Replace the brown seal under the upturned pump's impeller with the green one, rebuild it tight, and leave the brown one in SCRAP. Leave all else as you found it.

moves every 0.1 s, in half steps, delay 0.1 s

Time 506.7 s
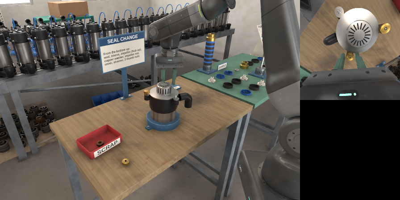C529 R520597456500600500401500486033e565489391

R500498498500460502500
hold
hold
R502498496502500500467
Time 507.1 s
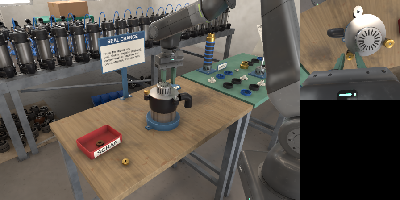C529 R520597456500600500409500459033e565489391

hold
hold
hold
R500498498500512500500
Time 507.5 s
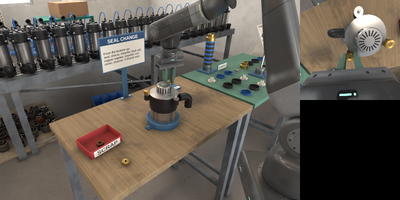C529 R520597456500600500409500459022e565489391

R500498498500552500500
R500498498500592500500
R500498498500610500500
R500498498500614500500
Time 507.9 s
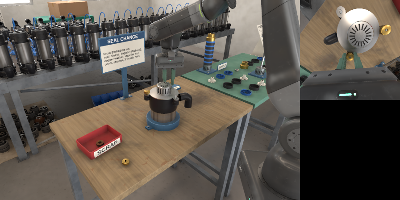C529 R520597456500600500400500504022e565489391

R500498498500614500500
R502498498500614500500
R502498498500614500500
R502498498500616500500
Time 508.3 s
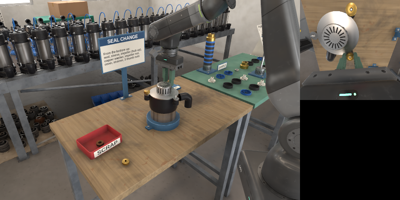C529 R520597456500600500436500577022e565489391

R502498498500616500500
R502498498500614500500
R502498496500614500500
R502498496500614500500
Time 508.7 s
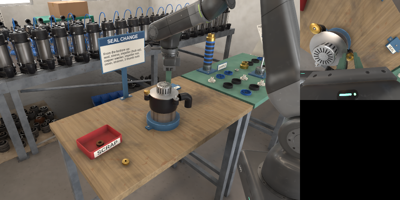C529 R520597456500600500516500599022e565489391

R502498496500614500500
R502498496500614500500
R502498494500614500500
R502498494500614500500
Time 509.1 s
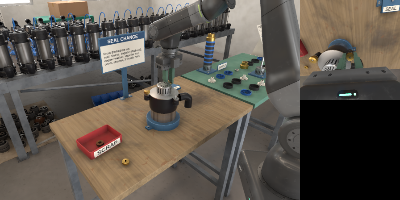C529 R520597456500600500584500554022e565489391

R502498494500614500500
R502498494500614500500
R500498494500616500500
R500498494500616500500
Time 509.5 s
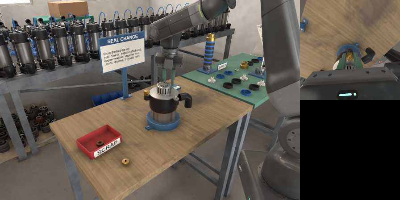C529 R520597456500600500596500473022e565489391

R500498494500614500500
R500498494500614500500
R498498496500614500500
R498498496500614500500
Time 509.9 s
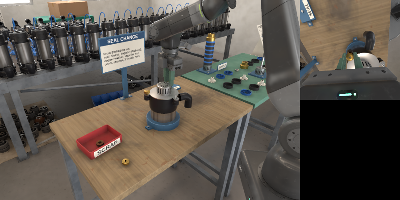C529 R521597456500600500543500410022e565489391

R498498496500614500500
R498498496500604500500
R498498496500562500500
R498498496500522500500
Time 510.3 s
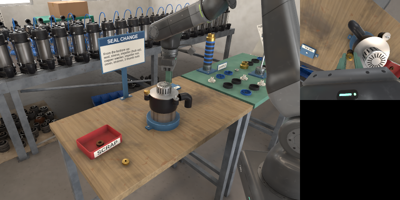C529 R521597456500600500468500405022e565489391

hold
hold
R500498498500500500500
hold
hold
hold
R500498498500500500500
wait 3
R500498498500500500511
hold
hold
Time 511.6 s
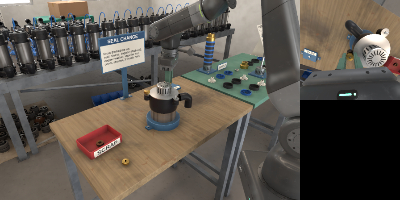C529 R521597456500600500463500407022e565489391

hold
R502498498500498500500
R502498498500464500500
R500498496500420500500
